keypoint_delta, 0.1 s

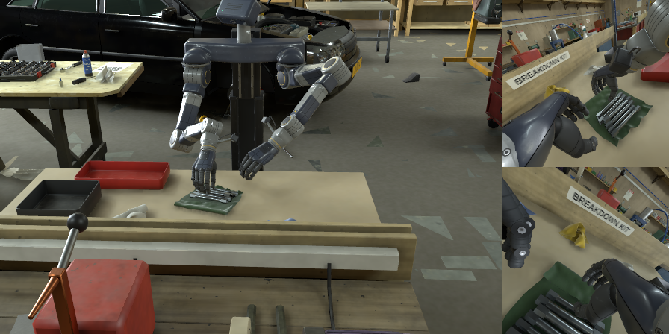R -162 858 1648, 8 98 -17, -29 -14 -95, 43, tips 15 20 124, 21 78 125, 4 77 126, -13 74 122, -27 75 109. L -17 807 1675, -38 91 14, 68 17 72, 44, tips 15 -17 124, 21 -76 125, 4 -77 125, -13 -77 122, -27 -79 109. Base. Camera 1744, 0 43 90, 100 1 0

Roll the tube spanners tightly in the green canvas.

R497503493498499483502497495t500502500i500495500m500496500r500498500l500499500 L500500500503501503497499497t500501500i500500500m500500500r500500500 B500500500
